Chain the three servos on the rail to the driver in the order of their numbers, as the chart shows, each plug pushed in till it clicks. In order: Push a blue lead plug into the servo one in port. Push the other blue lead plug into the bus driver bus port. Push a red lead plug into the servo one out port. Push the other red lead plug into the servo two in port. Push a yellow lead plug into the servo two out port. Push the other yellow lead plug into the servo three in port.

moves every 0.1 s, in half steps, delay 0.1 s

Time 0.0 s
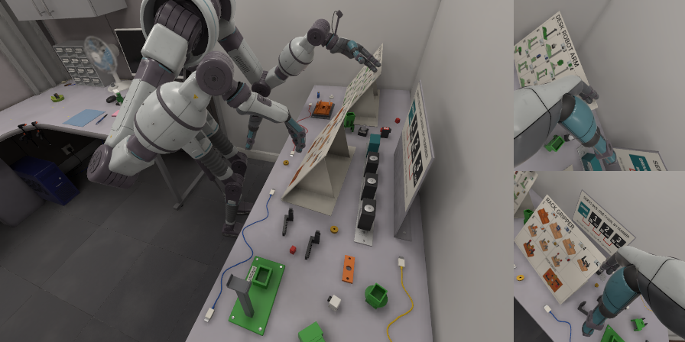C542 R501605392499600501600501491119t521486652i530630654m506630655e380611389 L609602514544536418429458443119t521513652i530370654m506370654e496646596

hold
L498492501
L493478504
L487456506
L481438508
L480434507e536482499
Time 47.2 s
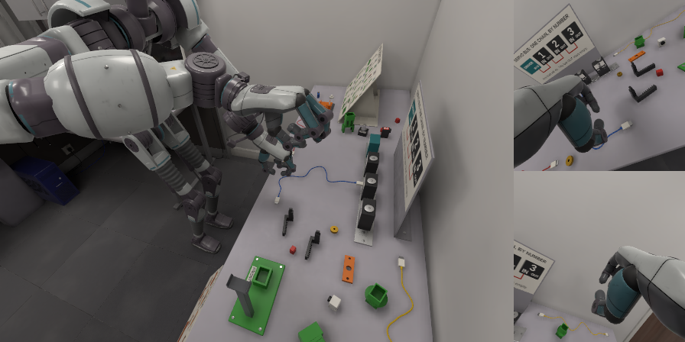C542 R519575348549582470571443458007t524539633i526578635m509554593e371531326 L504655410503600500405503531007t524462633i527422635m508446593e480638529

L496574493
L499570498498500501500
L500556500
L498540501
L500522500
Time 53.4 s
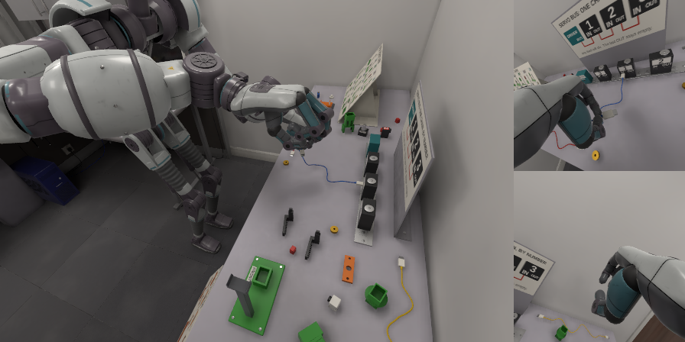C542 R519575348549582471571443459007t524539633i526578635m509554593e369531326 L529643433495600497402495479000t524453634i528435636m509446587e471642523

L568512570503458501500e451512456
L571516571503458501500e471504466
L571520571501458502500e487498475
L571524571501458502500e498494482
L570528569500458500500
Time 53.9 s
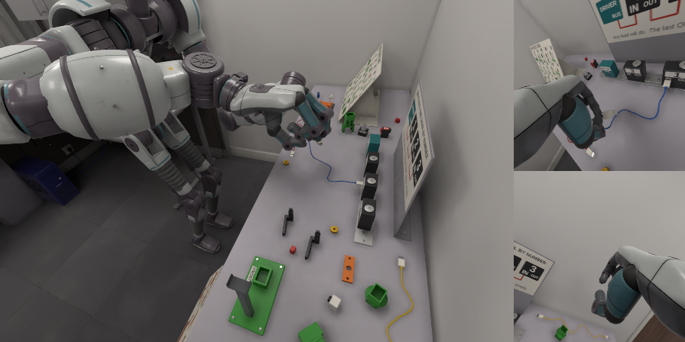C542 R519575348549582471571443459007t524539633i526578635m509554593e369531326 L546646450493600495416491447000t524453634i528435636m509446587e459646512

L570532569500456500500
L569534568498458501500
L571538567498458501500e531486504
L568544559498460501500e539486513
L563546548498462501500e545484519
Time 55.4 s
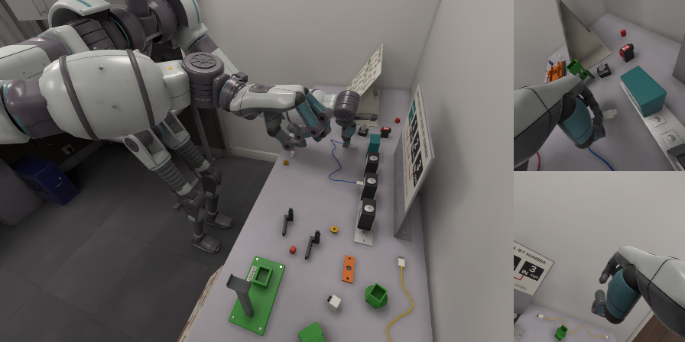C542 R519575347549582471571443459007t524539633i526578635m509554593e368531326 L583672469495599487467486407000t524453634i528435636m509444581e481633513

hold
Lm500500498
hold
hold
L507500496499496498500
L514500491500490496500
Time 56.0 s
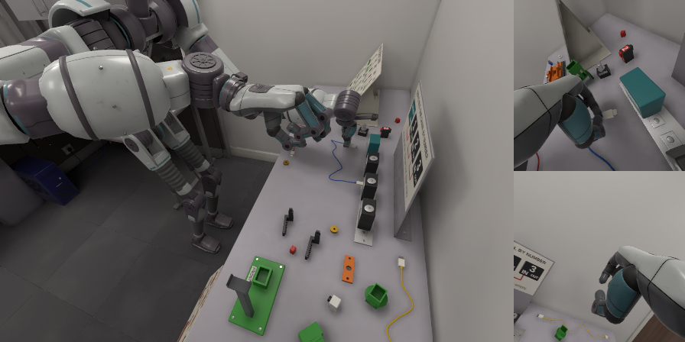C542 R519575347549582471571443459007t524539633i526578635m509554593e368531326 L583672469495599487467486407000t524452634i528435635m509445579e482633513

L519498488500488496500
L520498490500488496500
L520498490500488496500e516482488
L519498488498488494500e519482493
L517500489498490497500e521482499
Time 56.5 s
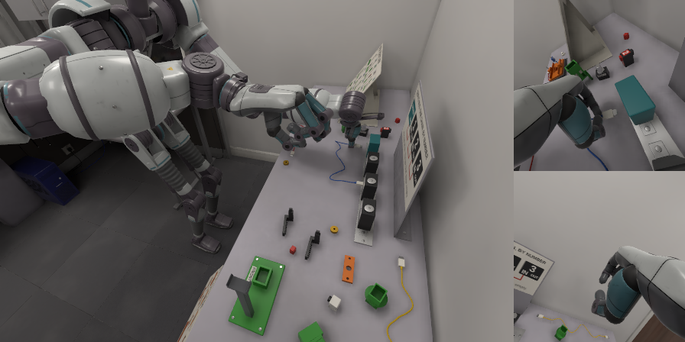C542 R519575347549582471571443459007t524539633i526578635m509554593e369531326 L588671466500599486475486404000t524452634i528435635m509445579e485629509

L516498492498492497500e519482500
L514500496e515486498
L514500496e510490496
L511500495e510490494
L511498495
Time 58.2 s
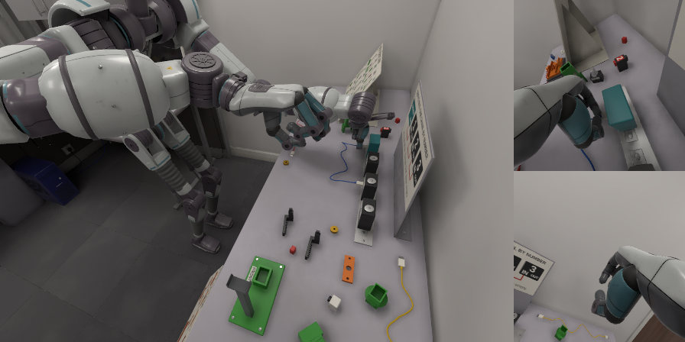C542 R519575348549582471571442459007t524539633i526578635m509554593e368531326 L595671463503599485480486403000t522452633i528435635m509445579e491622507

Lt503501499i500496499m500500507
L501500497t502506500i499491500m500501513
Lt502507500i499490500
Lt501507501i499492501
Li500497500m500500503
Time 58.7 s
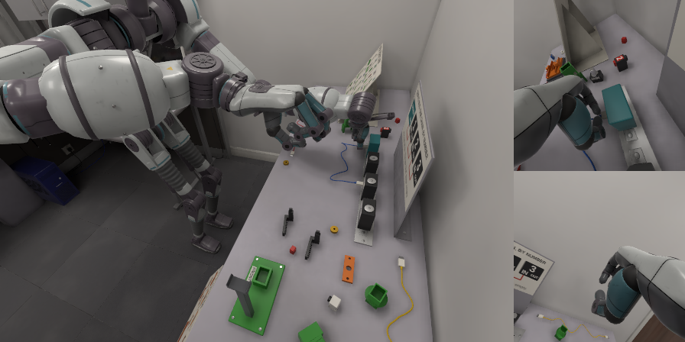C542 R519575347549582471571443459007t524539633i526578635m509554593e368531326 L595671463503599485480486403000t524456633i527427635m509446590e491622507

Li500500501
Lt500499500i500501500
hold
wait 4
L500488500
L498472501
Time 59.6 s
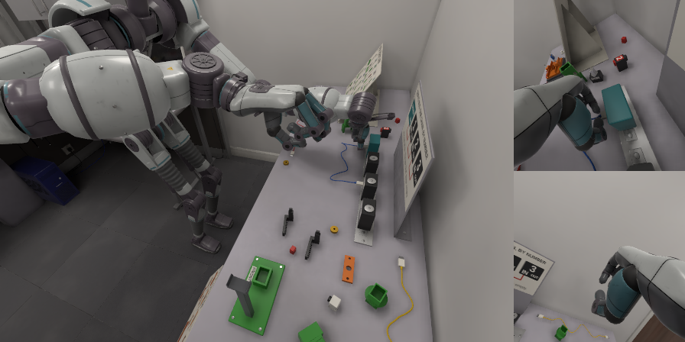C542 R519575347549582471571443459007t524539633i526578635m509554593e369531326 L595671463503599485480486403003t524458633i527425635m509446593e491622507

L492448505
L479432508
L459422514500506500500e471526499
L443422519502512499500t500502500i500499500e432542463
L433444521504522500500t500503500i500497500e415556466
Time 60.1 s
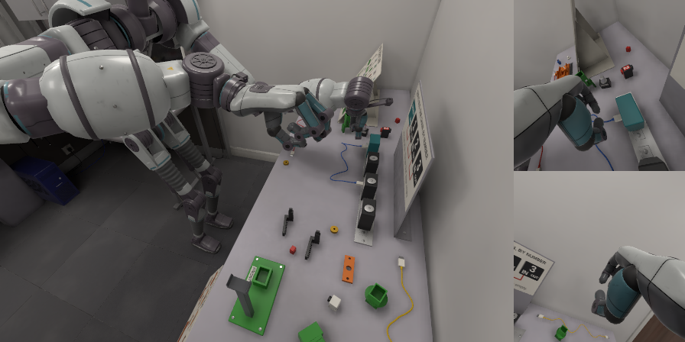C542 R520575348549582471571443459007t524539633i526578635m509554593e368531326 L589656465503599485477486404003t524458633i527425635m509446593e489624508

L431470518506532498500e428556503
L439492515506540498500e454554550
L446500513506542498500e466546569
L448506511504542500500i499500500e468542570
L449508509503542498500
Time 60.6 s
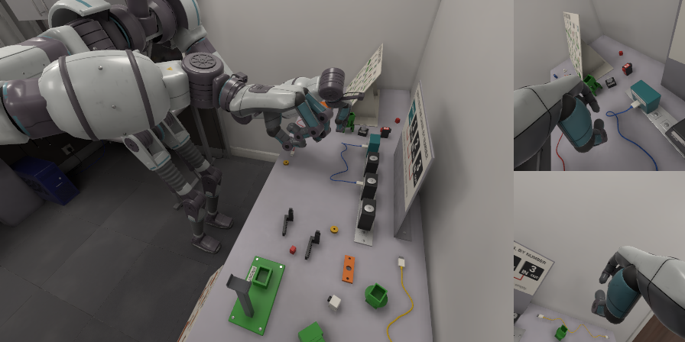C542 R519575348549582471571443459007t524539633i526578635m509554593e368531326 L574650469501599488450490414007t524461633i527422635m509446593e474638511

L448508507503542498500
L449508509503540498500
L449508509503540498500
L451508509503540498500
L450508510503542498500
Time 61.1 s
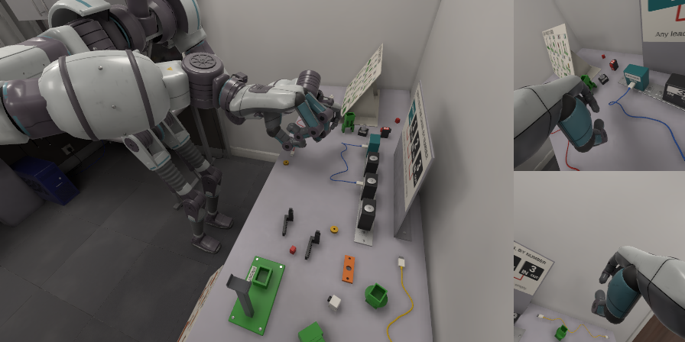C542 R519575347549582471571443459007t524539633i526578635m509554593e368531326 L561652471500600491423494437008t524461633i526422635m509446593e465647527

L450506508502542499500e473518569
L449508509502542499500
L450506508503540498500
L449508509503540498500
L450506508503540498500
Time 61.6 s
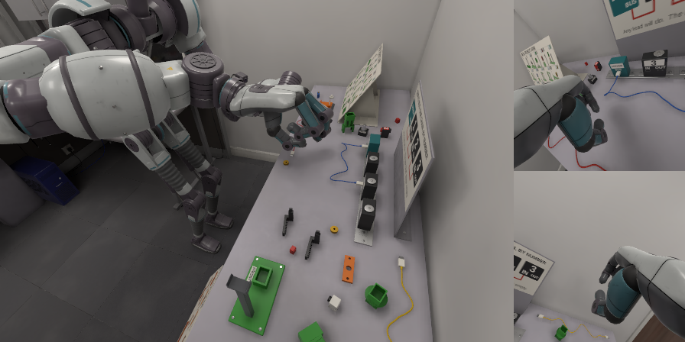C542 R519575347549582471571443459007t524539633i526578635m509554593e368531326 L548654473500600495405498468008t524461633i526422635m509446593e457651544

L450508510502542499500e463510557
L451508509502542499500
L449508509502540499500
L449508509503540498500
L449508509503540498500
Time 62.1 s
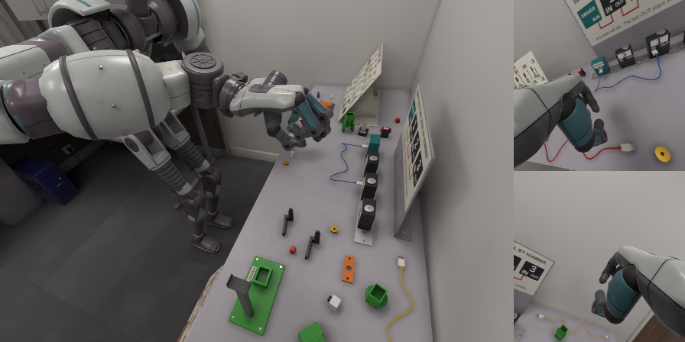C542 R519575347549582471571443459007t524539633i526578635m509554593e368531326 L536656475500600497400500503008t524461633i526422635m509446593e449653559

L451508509503540498500
L460506508502534499500
L471504507500524500500
L485502502500512500500
hold
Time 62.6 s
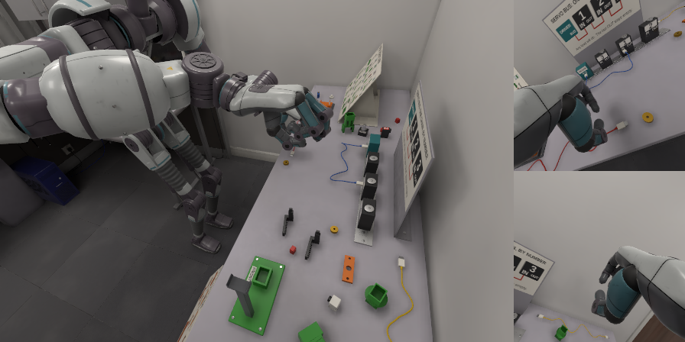C542 R519575348549582471571443459007t524539633i526578635m509554593e368531326 L526657477502600500405502531008t524461633i526422635m509446593e446651574

hold
hold
hold
R501504502e499522498 L498508501e496506498
R506494498498500497500e500566496 L497526502501500502500e480530484
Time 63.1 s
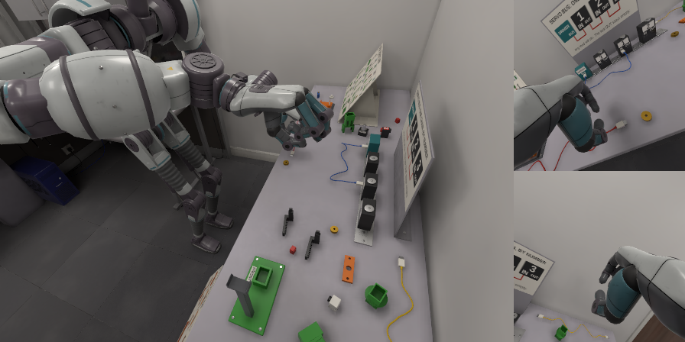C542 R519575347549582471571443459007t524539633i526578635m509554593e369531326 L525657477502600500405502531008t524461633i526422635m509446593e445651575

R510500496498500494500e500608493 L494548502e465558468
R507518493e500630493 L496558500501500502500e458574460
R501548494e500634496 L500556500e463574460
R494564499500500500500e499630498 L504546500e470568460
R490578504500500504500e498630504 L504538500499500498500e475564461
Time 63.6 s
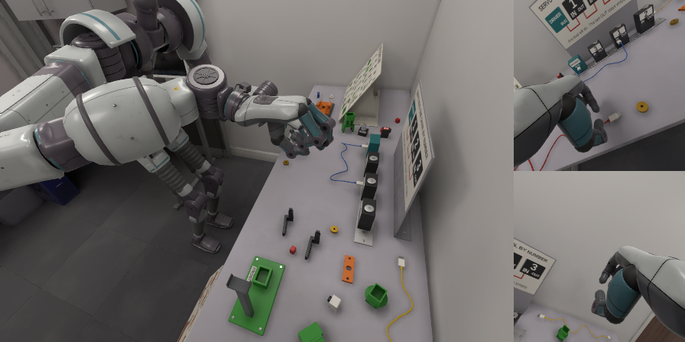C542 R521582347551581471570441459007t524539633i526578635m509554593e369555325 L524670477500600500405500532008t524461633i526422635m509446593e437664568

R490560504e500622504 L505524497e482560457
Re504600507 L505508497e486542459
R497500499 L503496498501500497500e490520473
hold
hold
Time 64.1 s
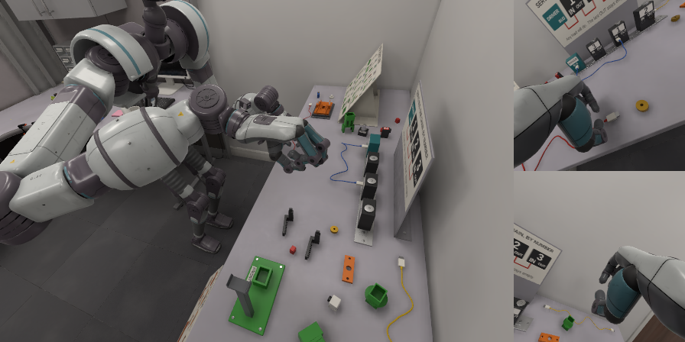C542 R519591347549582471571443459007t524539633i526578635m509554593e369580326 L526673477502600499405502532008t524461633i526422635m509446593e433676559

hold
L500504500
L500504500
L500508500
L503512501500502500500
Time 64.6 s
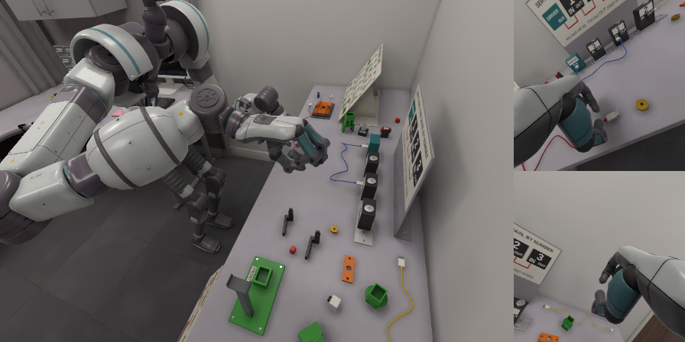C542 R519591347549582471571443459007t524539633i526578635m509554593e369580326 L526673477502600500405502532008t524461633i526422635m509446593e433676559

L503514501
L503512501500502500500
L503512501
L503512501500502500500
L501512502
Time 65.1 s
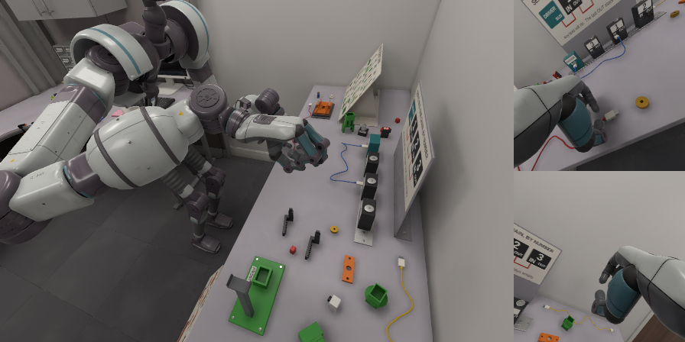C542 R519591348549582471571443459007t524539633i526578635m509554593e369580326 L526676477502600500406502533008t524461633i526422635m509446593e432676560

L500512500500502500500
L500512500
L502512499
L500512500
L500514500
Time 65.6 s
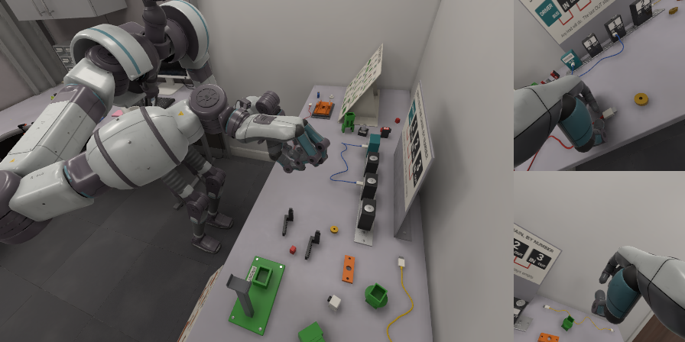C542 R519591348549582471571443459007t524539633i526578635m509554593e369580326 L527679477502600500406502534008t524461633i526422635m509446593e431676561

L500514500
L500512500
L500500500
Li500500501
hold
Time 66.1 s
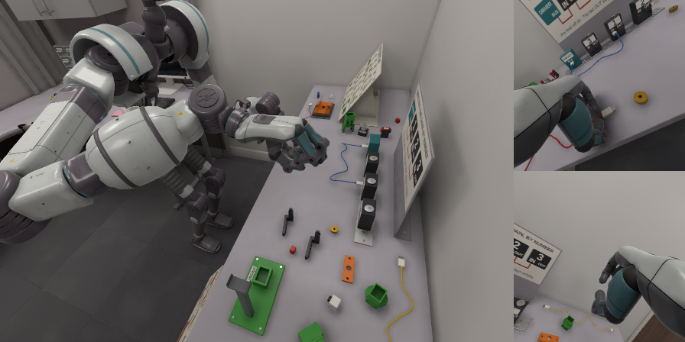C542 R519591348549582471571443459007t524539633i526578635m509554593e369580326 L526680477502600500406502534007t524461633i526422635m509446593e430676562

hold
hold
hold
Lt500497500i500503500
Lt500495500i501505500
hold
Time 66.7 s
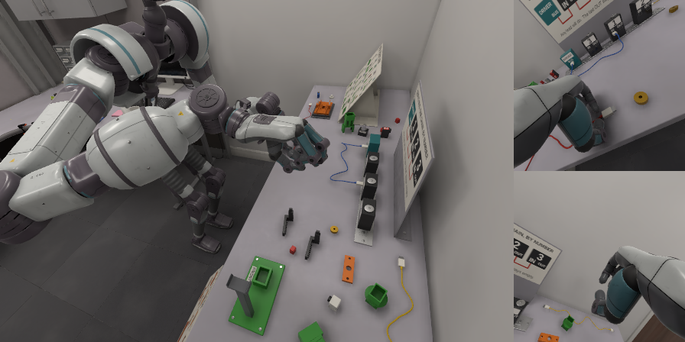C542 R519591348549582471571443459007t524539633i526578635m509554593e369580326 L527680477502600500406502534007t524461633i526422635m509446593e430676562

Lt500497500i501505500
Lt500497500i500505500
hold
Lt500497500i500504500
Lt500496500i501504501
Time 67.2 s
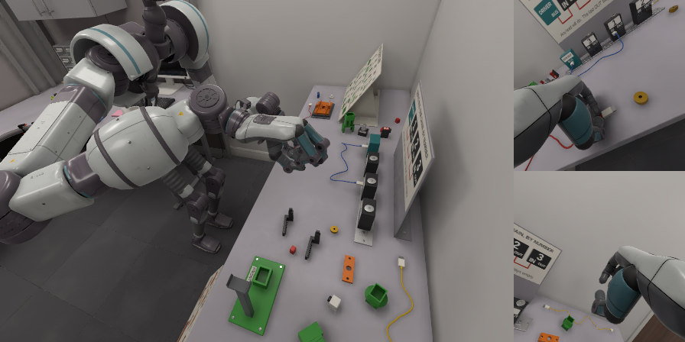C542 R519591348549582471571443459007t524539633i526578635m509554593e369580326 L526680477502600500406502534000t524455633i527430635m509446593e430676562

L500502500t500496500i501504500
L500504500t500496500i500501500
Lt500499499i500501499
Lt500497497i500504498m500500498
L500502500m500500496
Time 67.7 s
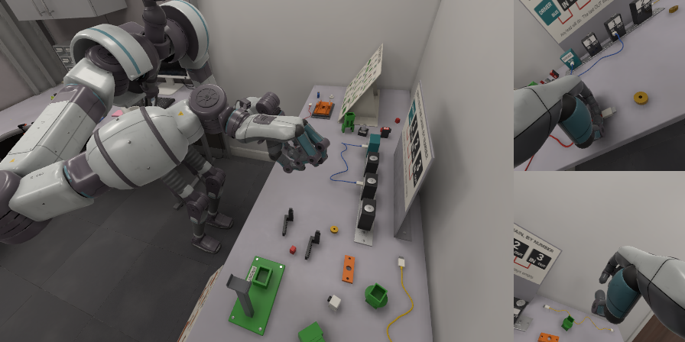C542 R519591348549582471571443459007t524539633i526578635m509554593e369580326 L526680477502600500406502534000t524452634i528433635m509446593e430676562

L500502500t501497498
Lm500500496
Lm500500497
hold
L500500500
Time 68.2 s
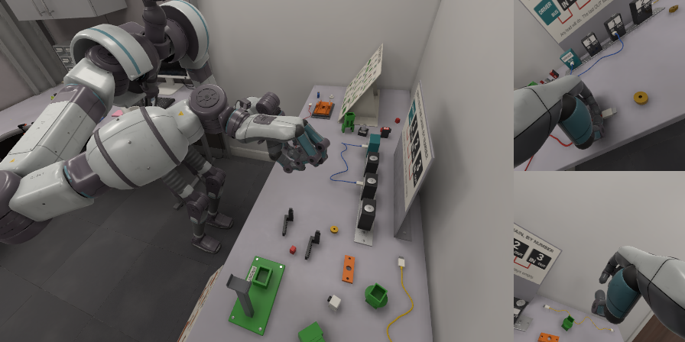C542 R519591348549582471571443459007t524539633i526578635m509554593e369580326 L527681477502600500406502534000t524453633i528434635m509446587e430676562

Lm500500499e520494525
Le544484550
Lm500500499e561476566
Le562472565
L500500500e563470562
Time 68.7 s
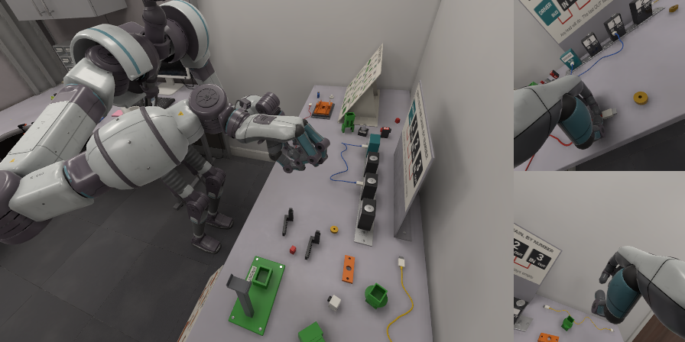C542 R519591348549582471571443459007t524539633i526578635m509554593e369580326 L527681477502600500406502534000t524453633i528434635m509446586e437673569

Le562468558
Le561464556
L502500499e562462553
Le563460550
L500500500498502501500e562458546
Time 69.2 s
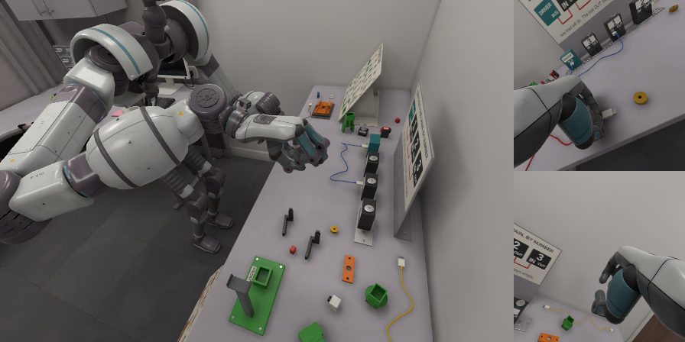C542 R519591348549582471571443459007t524539633i526578635m509554593e369580326 L527681477502600500406502534000t524453633i528434635m509446586e453665584

Le560456543
Le560454538
L499500498e559452534
Le560452531
Le558450527
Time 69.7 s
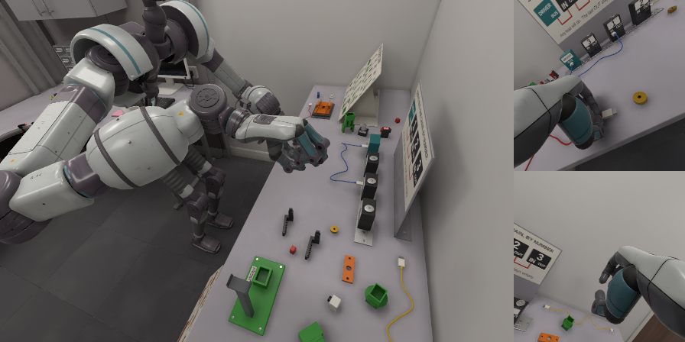C542 R519591348549582471571443459007t524539633i526578635m509554593e369580326 L526680477502600500406502534000t524453633i528434635m509446586e468654594

Le555450524
Le554450522
Le552450519
Le550450516
Le549450514
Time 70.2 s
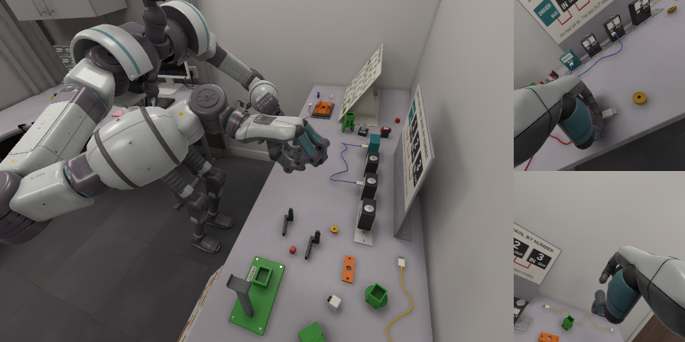C542 R519591348549582471571443459007t524539633i526578635m509554593e369580326 L526680477502600500406502534000t524453633i528434635m509446586e481642600

Lm500500499e547450511
Lm500500498e546450509
Lm500500497e544450506
Lm500499497e543450504
L500500500e540450503
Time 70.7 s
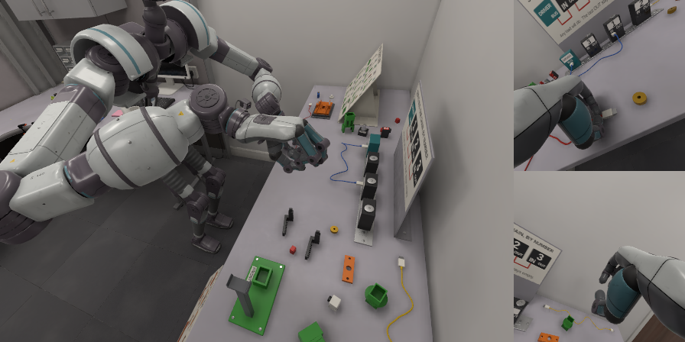C542 R519591348549582471571443459007t524539633i526578635m509554593e369580326 L527681477502600500406502534000t524453633i528434635m509445584e493630602

Le539452502
Lm500500499e538452500
Le538452497
Le536452496
Le535454495
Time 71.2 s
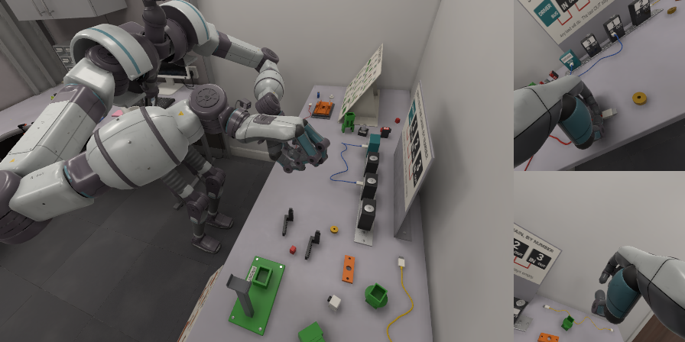C542 R519591348549582471571443459007t524539633i526578635m509554593e369580326 L527681477502600500406502534000t524453633i528434635m509445582e503618602

Le533454493
Le532454491
L499500498e531454490
Le532452487
Le532452487
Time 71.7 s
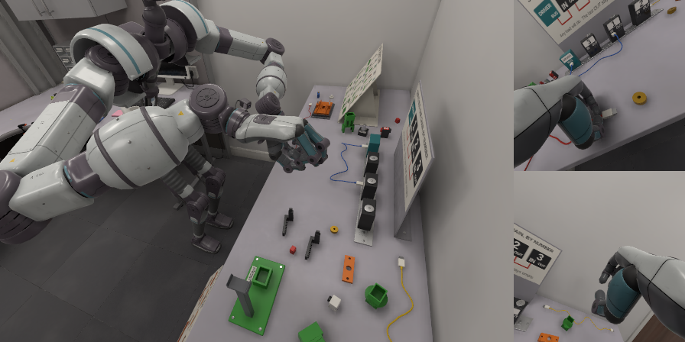C542 R519591348549582471571443459007t524539633i526578635m509554593e369580326 L527680477502600499406502534000t524453633i528434635m509445581e511606601

Le530454488
Le529454486
Le529452482
L500500500e529450482
Le528450480
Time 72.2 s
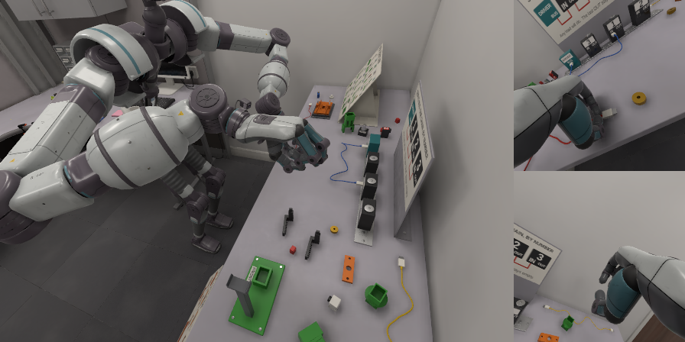C542 R519591348549582471571443459007t524539633i526578635m509554593e369580326 L527680477502600499406502534000t524453633i528434635m509445581e518595597

L500502500501500502500e527452478
Le526450477
L500500500e524452475
L498494501e516464485
L498482501e508476497
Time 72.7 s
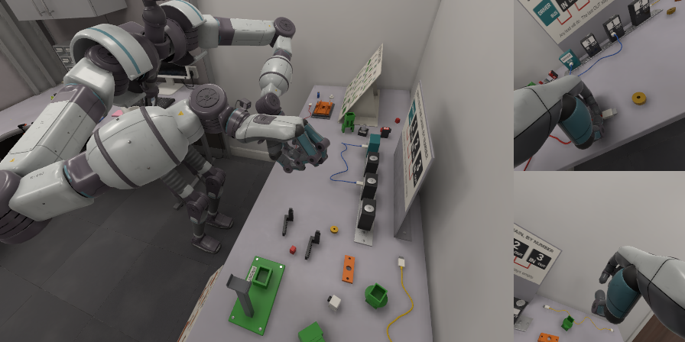C542 R519591348549582471571443459007t524539633i526578635m509554593e369580326 L527680477502600499406502534000t524453633i528434635m509445581e524583591

L500456496e504476502
L499434491e506466501
L499416487e507458500
L497408483e508454495
L495408477e511454488
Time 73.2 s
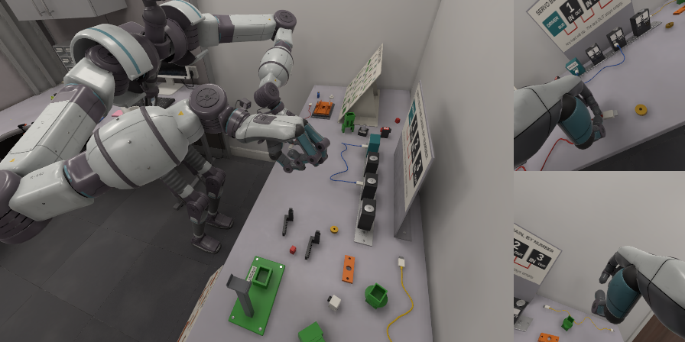C542 R519591348549582471571443459007t524539633i526578635m509554593e369580326 L526666475502600499406502534000t524453633i528434635m509445581e526575591

L494410468501496502500m500500501e516458473
L491420449501490502500m500500502e527464438
L487434428501482502500e537476405
L482460405501476502500e542494367
L480480390502472503500m500501501e538504343
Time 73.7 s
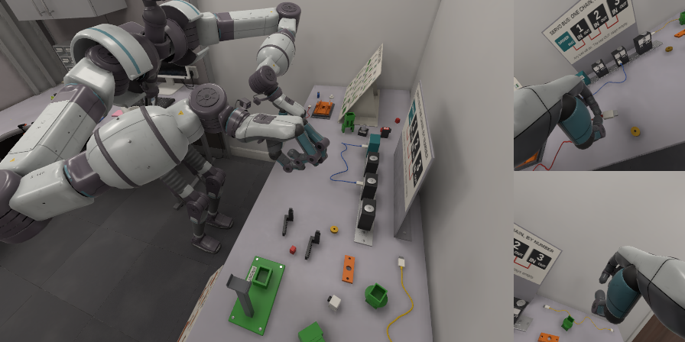C542 R519591348549582471571443459007t524539633i526578635m509554593e369580326 L524647463501600499403501526000t524453633i528434635m509445583e531566581

L478496384502468503500m500501502e531502329
L481498384502464503500e520506333
L489498393500462504500e507516354
L498496404500462504500m500500501e497524372
L512496421499460503500e492518394
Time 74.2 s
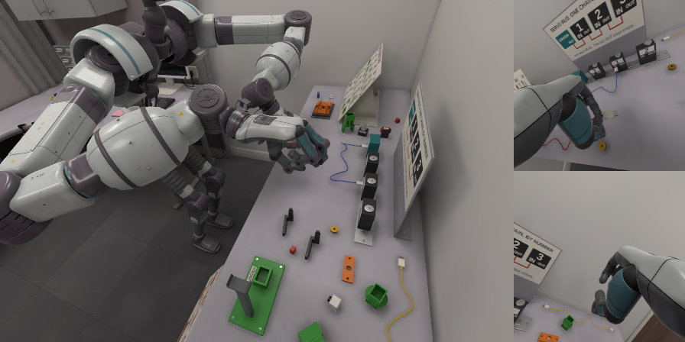C542 R519591347549582471571443459007t524539633i526578635m509554593e369580326 L520645436497600500400497496000t524453633i528434635m509446585e538568542

L520496438499460503500e492498413
L531494455499460503500e493464429
L537494465499460503500e494444438
L541498472498460501500e493466452
L542504476498460504500e493494462
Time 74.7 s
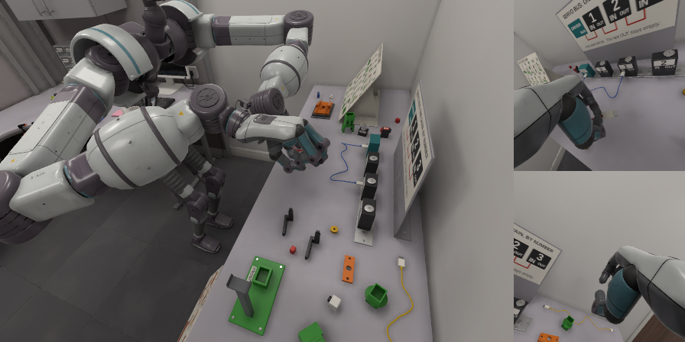C542 R519591347549582471571443459007t524539633i526578635m509554593e369580326 L527644423494600498408494462000t524453633i528434635m509446586e536564521

L543512478498460504500e492492460
L544514477497460502500e492488460
L542522476498462501500e490506461
L542528476497460502500e489528464
L544536477497460502500e488536465
